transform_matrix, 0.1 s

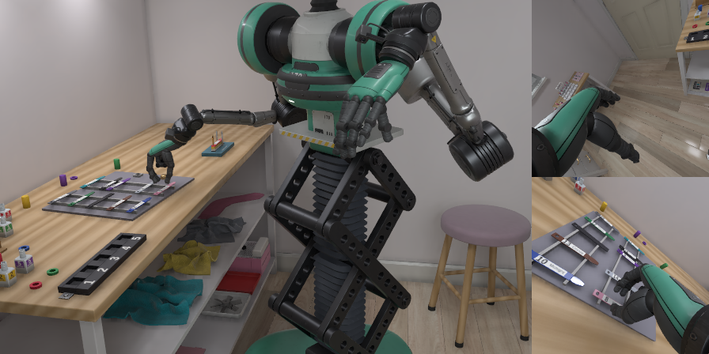R 280 -446 56, 2 -4 -100, 53 -85 4, 21, tips 15 29 124, 23 65 126, 6 65 126, -10 40 66, -22 39 60. L 322 404 333, 0 0 -100, -100 0 0, 96, tips 15 12 123, 21 -106 124, 4 -106 125, -13 -107 122, -28 -104 102. Base. Camera 1012 1027 576, -58 -75 -31, -79 62 -4
right matrix: 0.849 0.528 0.017 0.280 0.528 -0.848 -0.038 -0.446 -0.005 0.042 -0.999 0.056; gripper: 0.021; thumb: 0.015 0.029 0.124; index: 0.023 0.065 0.126; middle: 0.006 0.065 0.126; ring: -0.010 0.040 0.066; little: -0.022 0.039 0.060
left matrix: -0.001 -1.000 -0.002 0.322 -1.000 0.001 -0.002 0.404 0.002 0.002 -1.000 0.333; gripper: 0.096; thumb: 0.015 0.012 0.123; index: 0.021 -0.106 0.124; middle: 0.004 -0.106 0.125; ring: -0.013 -0.107 0.122; little: -0.028 -0.104 0.102
base: 0.000 0.000 0.000

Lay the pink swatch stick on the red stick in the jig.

right matrix: 0.849 0.528 0.017 0.280 0.528 -0.848 -0.038 -0.446 -0.005 0.041 -0.999 0.052; thumb: 0.014 0.029 0.124; little: -0.021 0.039 0.060
